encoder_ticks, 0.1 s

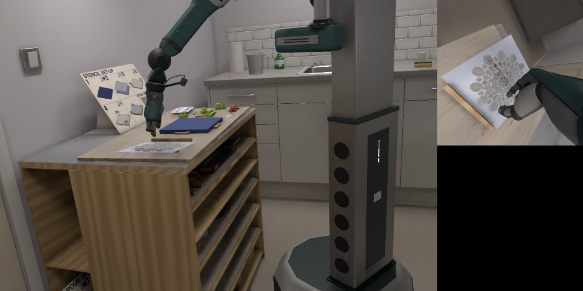R joints -70 75 58 30 -63, 304 616 927, 49 -21 -84, -49 73 -47, 15, tips 15 26 125, 15 67 126, 6 44 74. Torso joints 842. Base. Camera -869 1216 1227, 77 -57 -28, -61 -79 -9
1248,2902,2708,2391,1333,15,15,26,125,15,67,126,6,44,74,842,0,0,2048

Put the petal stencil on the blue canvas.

1246,2904,2708,2388,1335,15,15,26,125,15,68,126,6,43,74,842,0,0,2048
